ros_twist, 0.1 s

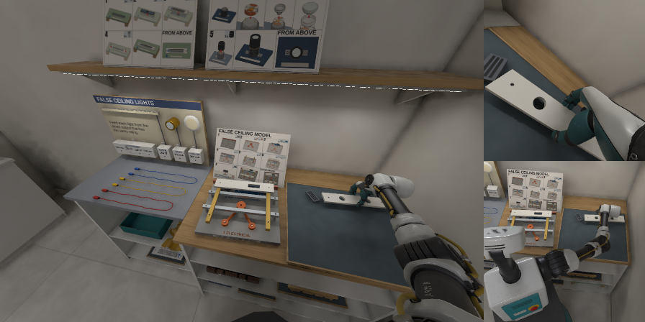R 421 -726 853, 1 1 -100, 92 -40 0, 54, tips 16 16 126, 21 84 126, 3 85 126, -10 40 66, -21 39 60. Base. Camera 92 -34 1469, 77 -25 -59, -30 -95 1

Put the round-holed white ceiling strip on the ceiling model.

twist: {linear: {x: 0.010, y: 0.074, z: 0.105}, angular: {x: -0.01, y: -0.03, z: -0.04}}
gripper: {position: 0.039}
thumb: {thumb_x: 0.000, thumb_y: 0.000, thumb_z: 0.000}
index: {index_x: 0.000, index_y: 0.000, index_z: 0.000}
middle: {middle_x: 0.000, middle_y: 0.000, middle_z: 0.000}
ring: {ring_x: 0.000, ring_y: 0.000, ring_z: 0.000}
little: {little_x: 0.000, little_y: 0.000, little_z: 0.000}
cmd_vel: {linear: {x: 0.000, y: 0.000}, angular: {z: 0.00}}
